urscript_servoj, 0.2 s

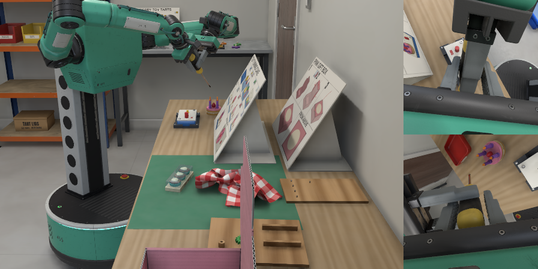R joints 121 26 -112 105 136 -39 58, 526 68 213, -2 65 -76, 2 -76 -65, 41. L joints 96 48 -81 113 117 -59 -26, 524 62 217, 1 -71 -71, -100 -2 1, 32. Torso joints 469. Base. Camera 1686 -1381 582, -58 74 -34, 79 61 -1
servoj([2.1064, 0.4460, -1.9528, 1.8353, 2.3720, -0.6852, 1.0074]) # right
rq_move(160) # right
servoj([1.6675, 0.8332, -1.4216, 1.9700, 2.0395, -1.0287, -0.4537]) # left
rq_move(180) # left
set_torso([0.469])
set_base([0.000, 0.000, 0.0000])

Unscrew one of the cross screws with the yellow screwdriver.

servoj([2.1055, 0.4453, -1.9533, 1.8362, 2.3709, -0.6842, 1.0087]) # right
rq_move(253) # right
rq_move(202) # left
